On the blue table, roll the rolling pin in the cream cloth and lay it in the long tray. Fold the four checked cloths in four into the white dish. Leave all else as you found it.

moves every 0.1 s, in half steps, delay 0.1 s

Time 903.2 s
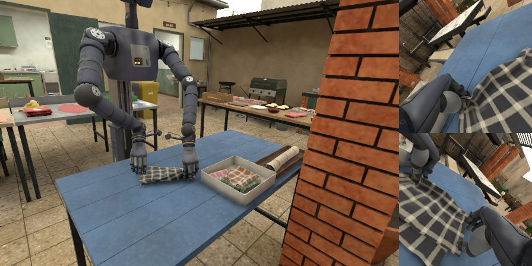C518 R437622468504598482524481405032t515523624i521571626m504570626r487571622l473573609e391531450 L490623461501600495486505599000t512456624i523447626m501448626r487453622l473451609e487525549

hold
R500500500
hold
R500506500
R500510500
R500512500
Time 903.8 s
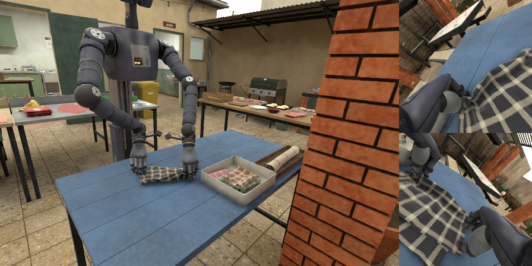C518 R437624468504598482524481405032t515523624i521571626m504570626r487571622l473573609e391531451 L490623461501600495487505599000t512456624i523447626m501448626r487453622l473451609e487525549

R500512500
R500508500
R501506498
R501504498 Lt508461477
Rt501498501
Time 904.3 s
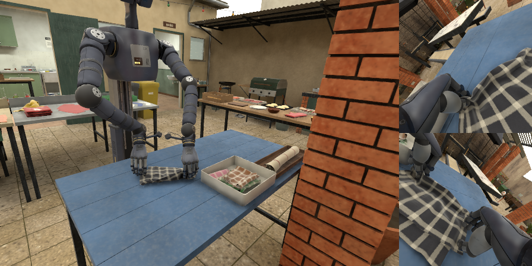C518 R437624468504598482524482405031t514524624i521571626m504570626r487571622l473573609e391532451 L490623461501600495487505599000t513456624i523447626m501448626r487453622l473451609e487525549

R499502497
hold
Rt501498501
hold
R500504500
R501504503t501497500
R501504507
R501502513
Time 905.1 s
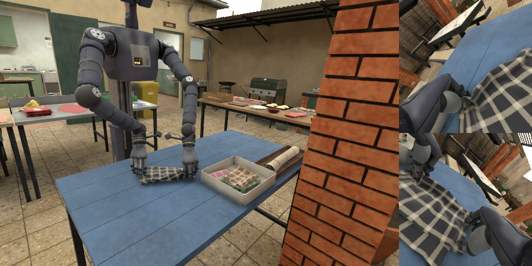C518 R437624469504598482524482405030t515525624i521571626m504570626r487571622l473573609e391532452 L490623461501600495487505599000t513456624i523447626m501448626r487453622l473451609e487525549

R502502516
R501504518t501496501
R500504520
R501506522t501495501
R501506522t501494501
